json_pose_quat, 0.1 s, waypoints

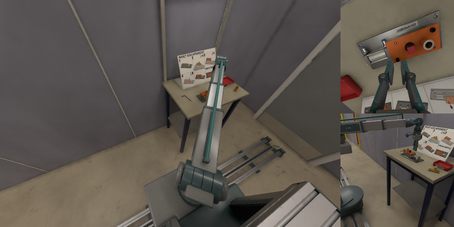R 614 -549 940, -1 0 -100, 30 95 0, 15. Base. Camera 24 137 1558, 58 -27 -77, -43 -90 0
{"arm": {"position": [0.614, -0.549, 0.940], "rotation": [0.002, -0.152, -0.988, 0.001], "gripper": 0.015}, "base": [0.000, 0.000, 0.000]}

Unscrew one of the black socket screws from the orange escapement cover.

{"arm": {"position": [0.613, -0.547, 0.917], "rotation": [0.000, -0.150, -0.989, 0.002]}}
